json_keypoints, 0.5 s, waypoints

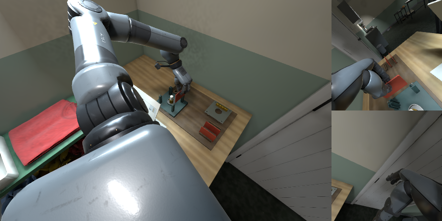R 601 1 561, 0 0 -100, 100 0 0, 96, tips 17 -13 122, 29 106 123, 6 107 125, -18 107 121. L 417 445 171, 0 -4 -100, -27 96 -4, 0, tips 17 -38 123, 24 -52 124, 6 -53 124, -14 -42 57. Base. Head 59 55. Camera 87 62 698, 30 49 -82, 86 -51 0
{"right": {"points": [601.2, 1.4, 680.7, 543.2, 1.4, 560.7, 659.2, 1.4, 560.7], "thumb": [16.8, -12.7, 121.9], "index": [29.1, 106.0, 123.5], "middle": [5.6, 107.0, 124.6], "ring": [-18.0, 106.8, 121.1]}, "left": {"points": [417.1, 450.0, 290.9, 414.5, 455.0, 170.6, 420.0, 435.8, 171.3], "thumb": [16.6, -37.7, 123.1], "index": [24.0, -52.3, 124.2], "middle": [5.6, -52.9, 123.8], "ring": [-13.5, -42.3, 57.0]}, "base": [0.0, 0.0, 0.000], "head": [1.030, 0.959]}

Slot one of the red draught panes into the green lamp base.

{"right": {"points": [601.7, 1.4, 680.4, 543.7, 1.3, 560.5, 659.7, 1.4, 560.4]}, "left": {"points": [413.8, 454.7, 287.1, 411.4, 460.2, 166.8, 417.6, 440.9, 167.5], "thumb": [18.2, -49.3, 119.2], "index": [23.0, -46.3, 121.8], "middle": [5.6, -48.5, 121.6], "ring": [-13.3, -41.5, 57.4]}, "head": [1.030, 0.958]}
